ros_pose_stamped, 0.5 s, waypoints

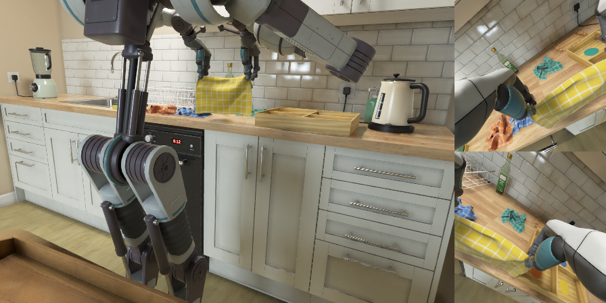R 551 -71 1125, -1 -1 -100, 100 -1 -1, 0, tips 20 49 155, 26 66 155, 5 61 154. L 553 171 1124, 0 1 -100, -100 0 0, 0, tips 22 -50 154, 31 -67 156, 7 -62 155. Base. Camera -654 -606 1128, 86 45 -25, 47 -88 3
right_pose: {position: {x: 0.5513, y: -0.0707, z: 1.1253}, orientation: {x: 0.710, y: 0.704, z: -0.006, w: 0.001}}
right_gripper: {position: 0.0000}
right_thumb: {thumb_x: 0.0203, thumb_y: 0.0492, thumb_z: 0.1545}
right_index: {index_x: 0.0258, index_y: 0.0664, index_z: 0.1555}
right_middle: {middle_x: 0.0046, middle_y: 0.0607, middle_z: 0.1545}
left_pose: {position: {x: 0.5532, y: 0.1712, z: 1.1241}, orientation: {x: -0.707, y: 0.707, z: 0.003, w: 0.005}}
left_gripper: {position: 0.0000}
left_thumb: {thumb_x: 0.0221, thumb_y: -0.0497, thumb_z: 0.1542}
left_index: {index_x: 0.0311, index_y: -0.0670, index_z: 0.1560}
left_middle: {middle_x: 0.0067, middle_y: -0.0618, middle_z: 0.1551}
base: {forward: 0.0000, left: 0.0000, turn_left: 0.000}

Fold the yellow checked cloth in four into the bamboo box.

right_pose: {position: {x: 0.5641, y: -0.0681, z: 1.0894}, orientation: {x: 0.710, y: 0.704, z: -0.005, w: 0.002}}
right_thumb: {thumb_x: 0.0251, thumb_y: 0.0831, thumb_z: 0.1400}
right_index: {index_x: 0.0289, index_y: 0.0437, index_z: 0.1459}
right_middle: {middle_x: 0.0065, middle_y: 0.0511, middle_z: 0.1494}
left_pose: {position: {x: 0.5656, y: 0.1746, z: 1.0916}, orientation: {x: -0.708, y: 0.707, z: 0.000, w: 0.009}}
left_thumb: {thumb_x: 0.0254, thumb_y: -0.0819, thumb_z: 0.1407}
left_index: {index_x: 0.0286, index_y: -0.0448, index_z: 0.1464}
left_middle: {middle_x: 0.0070, middle_y: -0.0523, middle_z: 0.1502}
base: {forward: 0.0000, left: 0.0001, turn_left: 0.000}
